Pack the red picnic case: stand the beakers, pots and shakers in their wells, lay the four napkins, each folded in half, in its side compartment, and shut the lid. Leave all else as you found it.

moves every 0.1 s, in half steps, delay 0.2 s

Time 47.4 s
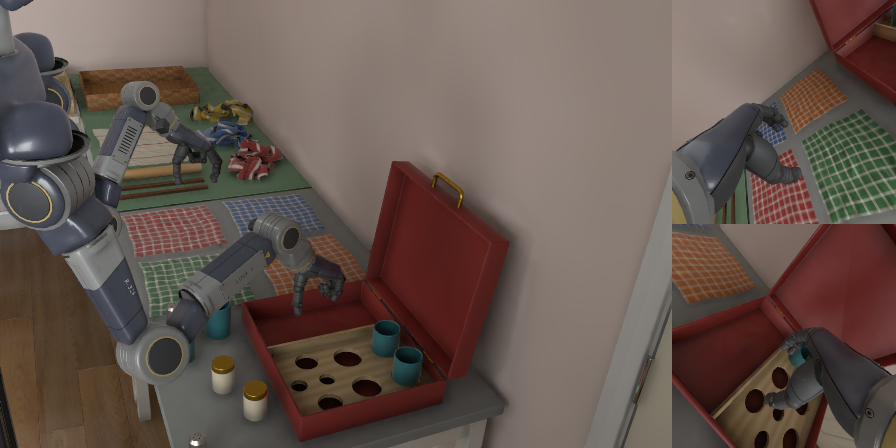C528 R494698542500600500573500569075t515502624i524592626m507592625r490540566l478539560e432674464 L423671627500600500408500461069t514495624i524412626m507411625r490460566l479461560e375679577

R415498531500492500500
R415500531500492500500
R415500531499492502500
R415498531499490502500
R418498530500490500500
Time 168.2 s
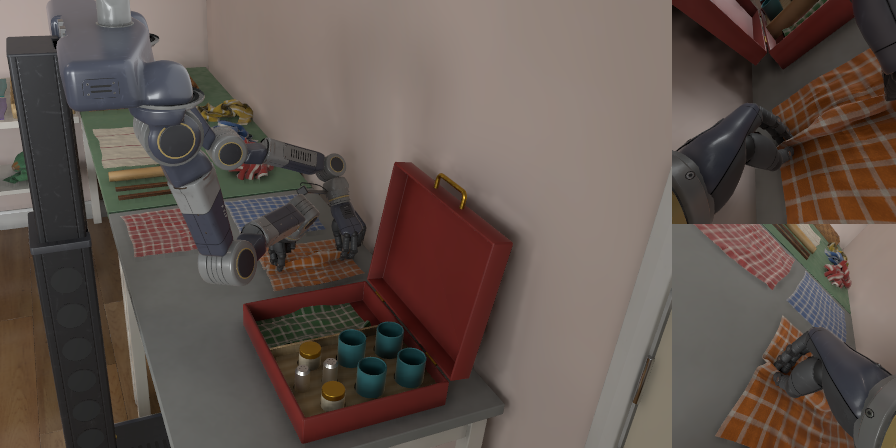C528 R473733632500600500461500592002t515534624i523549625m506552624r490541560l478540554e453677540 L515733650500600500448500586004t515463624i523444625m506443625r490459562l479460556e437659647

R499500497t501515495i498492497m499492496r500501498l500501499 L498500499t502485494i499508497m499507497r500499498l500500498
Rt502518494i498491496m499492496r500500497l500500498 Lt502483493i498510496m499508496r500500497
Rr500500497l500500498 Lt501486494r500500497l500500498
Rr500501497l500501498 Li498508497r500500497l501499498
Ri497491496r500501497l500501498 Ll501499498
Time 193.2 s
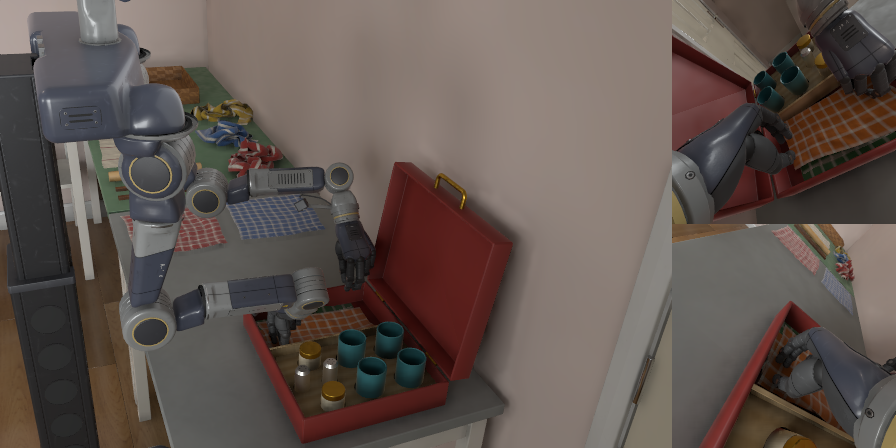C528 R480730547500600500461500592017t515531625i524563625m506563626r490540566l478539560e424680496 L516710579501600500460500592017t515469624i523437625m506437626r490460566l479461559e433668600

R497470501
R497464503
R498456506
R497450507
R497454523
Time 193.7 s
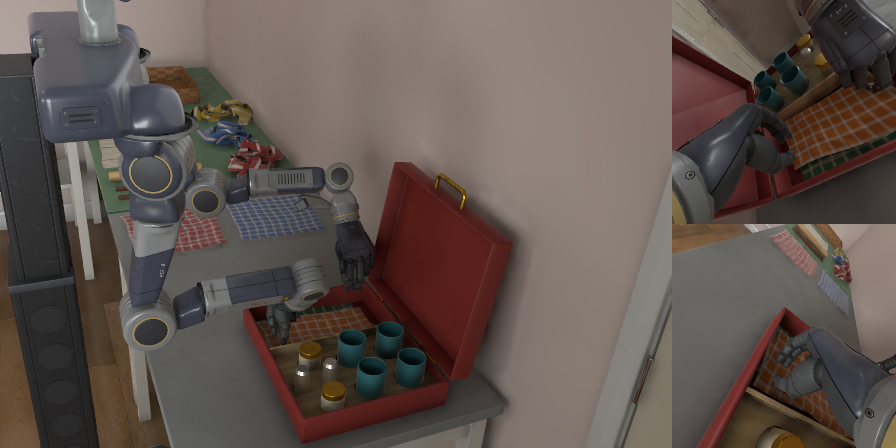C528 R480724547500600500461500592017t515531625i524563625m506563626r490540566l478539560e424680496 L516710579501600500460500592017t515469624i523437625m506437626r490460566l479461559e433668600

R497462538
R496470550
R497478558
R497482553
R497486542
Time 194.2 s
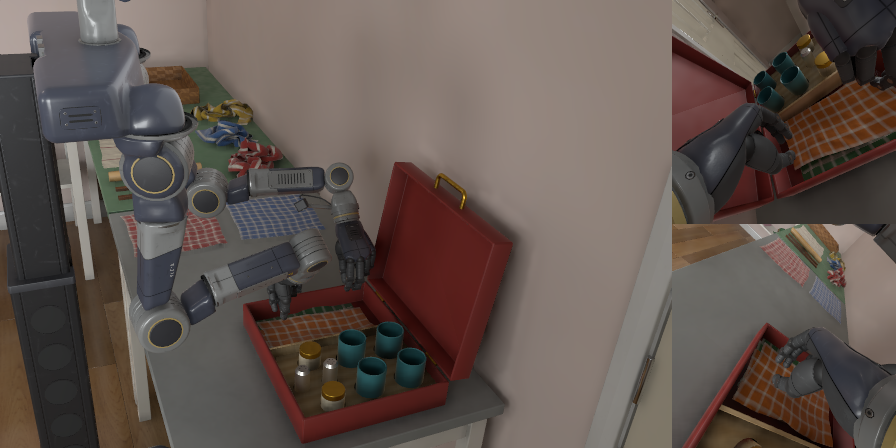C528 R480712557500600500460500592017t515531625i524563625m506563626r490540566l478539560e432681496 L516710579501600500460500592017t515469624i523437625m506437626r490460566l479461559e433668600

R497492523
R498498506
hold
hold
R498498499
hold
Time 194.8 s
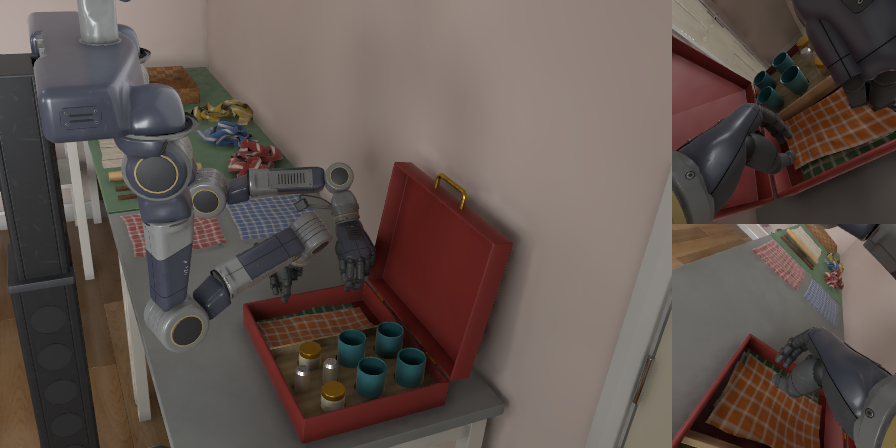C528 R479710565500600500460500592017t515531625i524563625m506563626r490540566l478539560e436681497 L516710579501600500460500592017t515469624i523437625m506437626r490460566l479461559e433668600

B501506500
B502516500
B503528500
B505538500
B506547500
R498500506 B507554500
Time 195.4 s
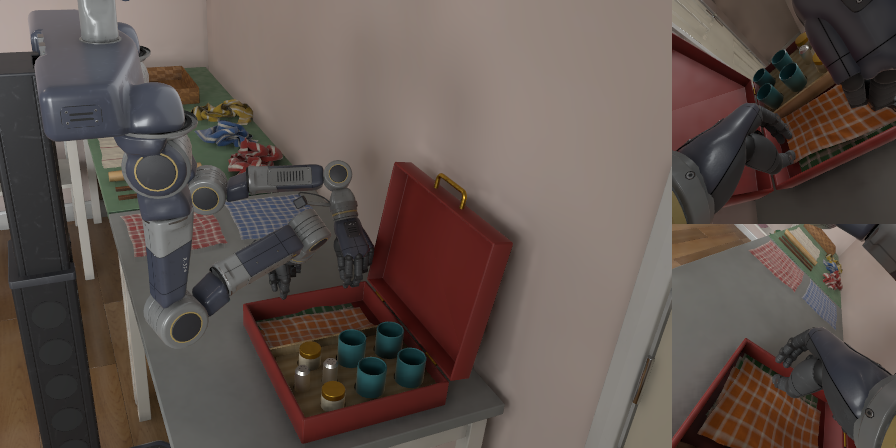C528 R478710570500600501461499592017t515531625i524563625m506563626r490540566l478539560e434681503 L515710584500600501460500592017t515469624i523437625m506437626r490460566l479461559e431668607

B508559499
B508562499
B508563500
B507562500
B507558500
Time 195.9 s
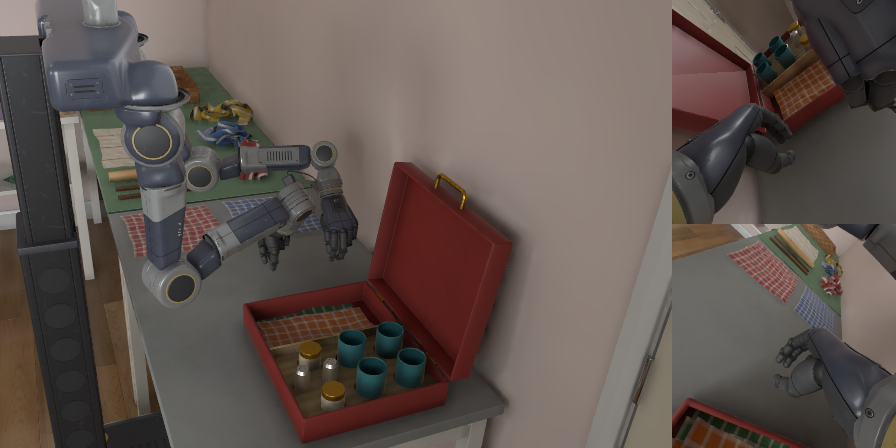C528 R468710604500600500461500592017t515531625i524563625m506563626r490540566l478539560e424681539 L505710618501600500460500592017t515469624i523437625m506437626r490460566l479461559e421668643

B507553500
B506545500
B505536500
B503527500
B502516500
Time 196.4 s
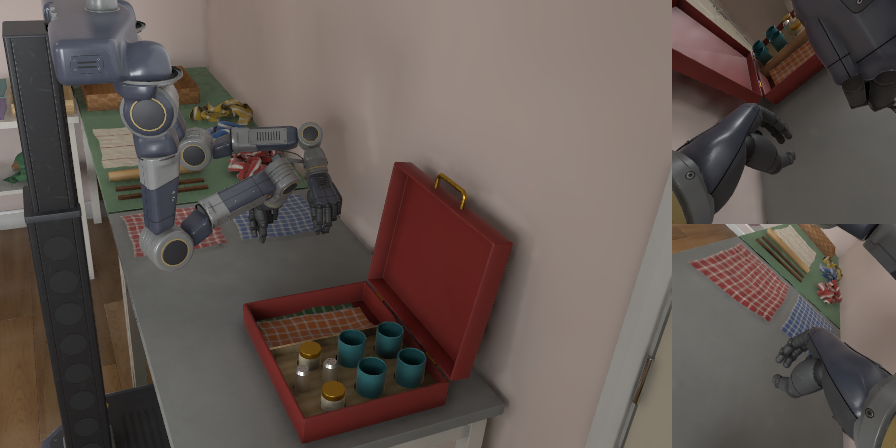C528 R460710631500600500461501592017t515531625i524563625m506563626r490540566l478539560e417681563 L497710646501600500460501592017t515469624i523437625m506437626r490460566l479461559e414668666

hold
hold
hold
hold
hold
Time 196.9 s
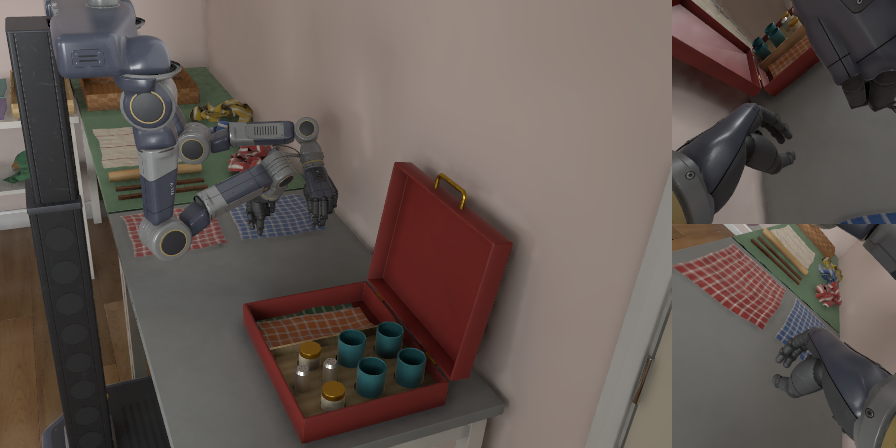C528 R458710638500600500461500592017t515531625i524563625m506563626r490540566l478539560e415681570 L495710653501600500460500592017t515469624i523437625m506437626r490460566l479461559e412668674

hold
hold
hold
hold
R498502499 L498502499
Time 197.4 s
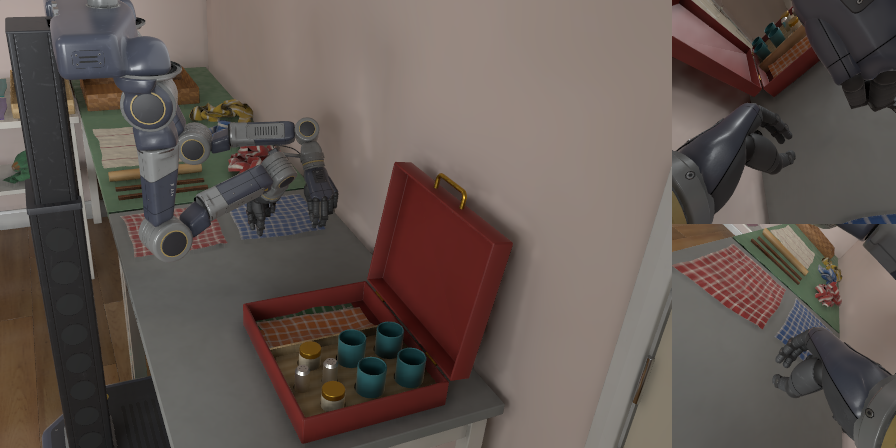C528 R458710638500600500461500592017t515531625i524563625m506563626r490540566l478539560e415681570 L495710653501600500460500592017t515469624i523437625m506437626r490460566l479461559e412668674

R498512499e502514501 L498512499e502512501
R497528501e502530501 L497528501e502530501
R497540501e502540501 L497540501e502538501
R498544499e502540501 L498544499e502540501
R498540499e503540499 L498540499e502540501
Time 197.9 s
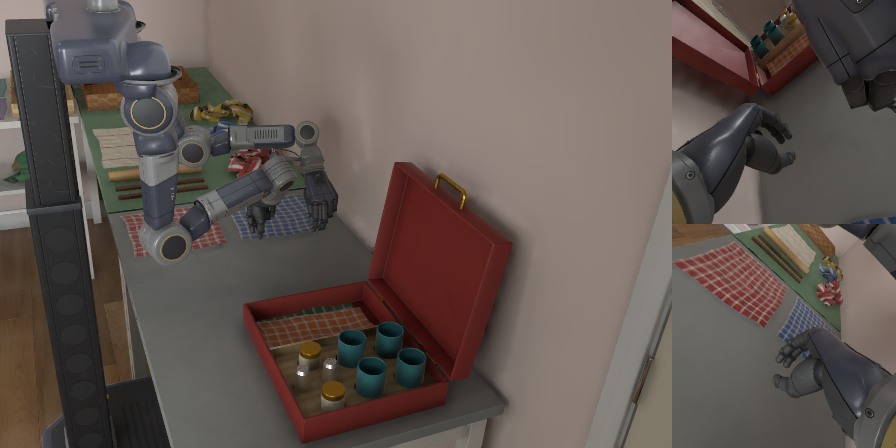C528 R458713638500600500461500592017t515531625i524563625m506563626r490540566l478539560e415684570 L495713653501600500460500592017t515469624i523437625m506437626r490460566l479461559e412671674

R498528499e504536500 L498528499e503534499
R498512499e504520502 Le503518499
hold
R498498499
hold
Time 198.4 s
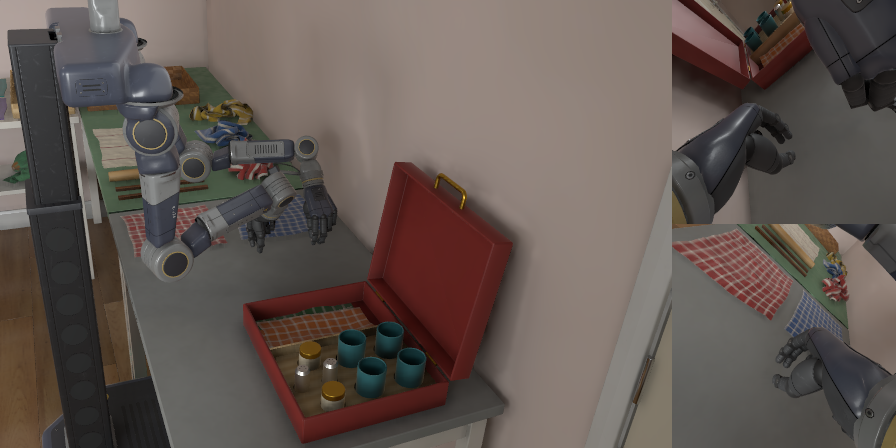C528 R459722638500600500461500592017t515531625i524563625m506563626r490540566l478539560e415693570 L495722653501600500460500592017t515469624i523437625m506437626r490460566l479461559e412681674

hold
R492500523t500496500i500503500m500503500 L494500524t500504500i500496500m500496500
R486500548500502500500t500488500i500512500m500512500 L492500549500498500500t500512500i500487500m500488500
R484502569t500480500i500520500m500519500 L490502570500496500500t500520500i500480500m500480500
R479502580500502500500t500483500i500517500m500517500 L489502582t500517500i500483500
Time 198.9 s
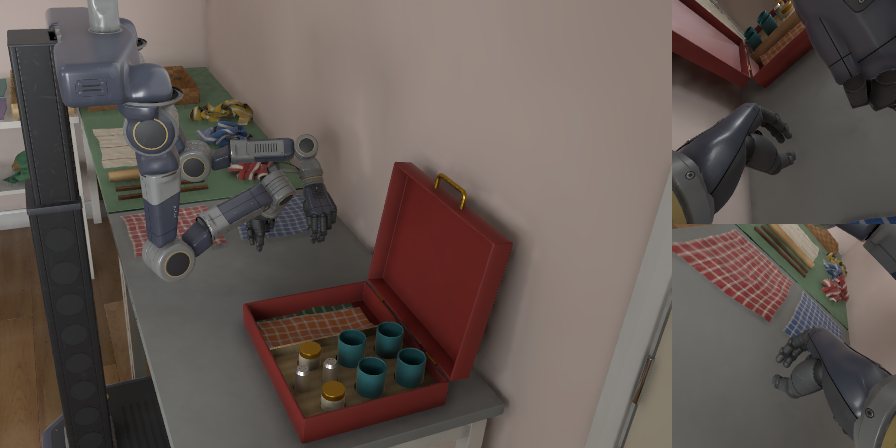C528 R457722643500600500461500592026t515526625i524567625m506567626r490540566l478539560e418693571 L494722658501600500460500592027t515474625i523432625m506432626r490460566l479461559e412681676

R477500584 L487502586500498500500
R477500584503502499500 L487500586500496500500
R477502584503504499500 L487500586
R477502584 L487500586500496500500
R477500584500502500500 L487500586
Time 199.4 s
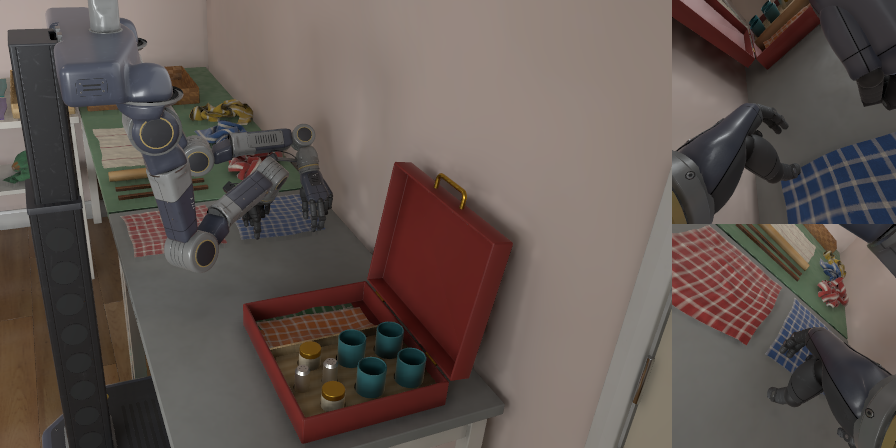C528 R452723664500600500463500593059t515510625i524584625m506584626r490540566l478539560e428692576 L492723679501600500457501590060t515491625i524416625m506416626r490460566l479461559e411680682

R477500584502504501500 L488502584502498501500
R479500585 L488500584502496501500
R479500580 L487500581
R480502568503502499500 L488502569500498500500
R484508552 L489506552500498500500
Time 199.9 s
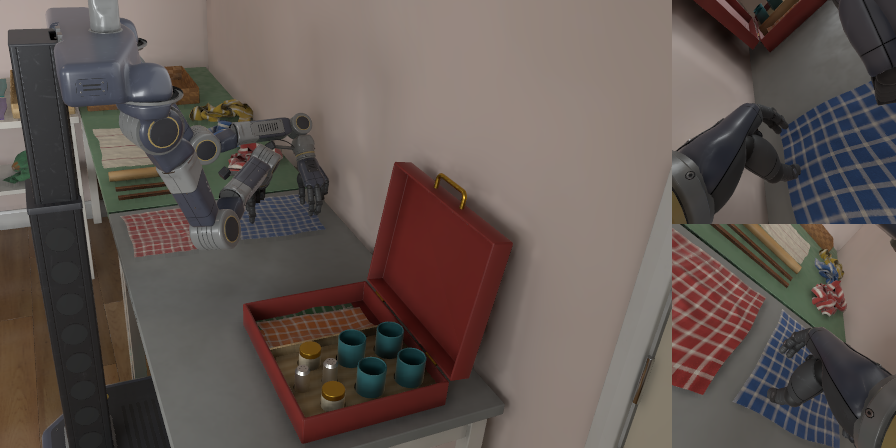C528 R446724690500600499465500594060t515509625i524584625m506584626r490540566l478539560e440684593 L488724706500600500454500589060t515491624i524415625m506416626r490460566l479461559e414674694

R487512536500502500500 L490512535
R490514524 L491516522
R491514516 L493514517
R493512510 L493510510
R496506505 L496504505
